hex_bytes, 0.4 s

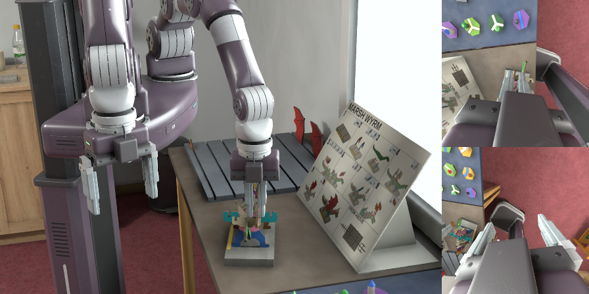R -181 432 931, 0 100 0, -85 0 -53, 94. L 50 556 1118, 0 100 1, -100 0 10, 13. Base. Camera 719, -1 35 94, 100 4 0

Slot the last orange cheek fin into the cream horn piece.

8008008008008008000006B07C15A78048067DBDD1800800800
